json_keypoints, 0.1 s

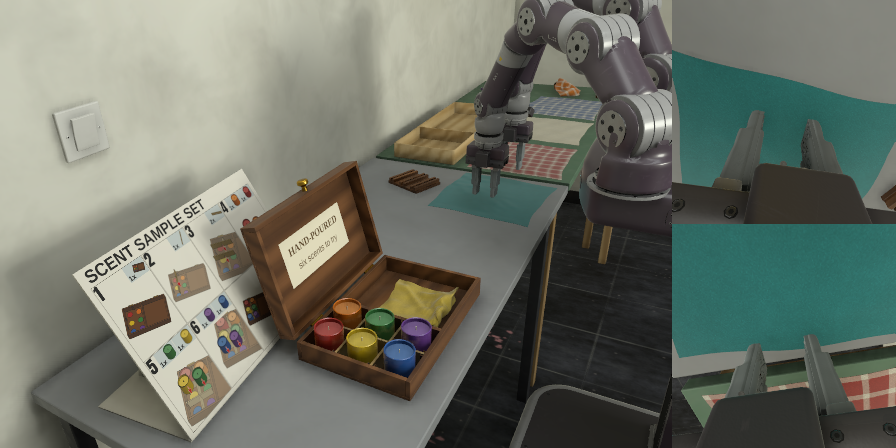R 390 -326 61, -1 1 -100, 100 -1 -1, 36. L 396 -108 64, 0 0 -100, 100 -2 0, 36. Base. Camera 14 1201 650, 49 -75 -45, -85 -52 -6
{"right": {"points": [390.6, -327.9, 180.8, 362.0, -325.9, 61.0, 417.9, -326.6, 60.7]}, "left": {"points": [395.7, -108.6, 183.8, 424.0, -108.9, 63.9, 368.4, -107.7, 63.7]}, "base": [0.0, 0.0, 0.000]}

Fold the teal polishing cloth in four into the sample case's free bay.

{"right": {"points": [391.8, -334.2, 154.9, 363.2, -331.4, 35.1, 419.1, -333.6, 34.8]}, "left": {"points": [399.1, -106.9, 156.3, 427.2, -107.7, 36.4, 371.6, -105.3, 36.2]}}
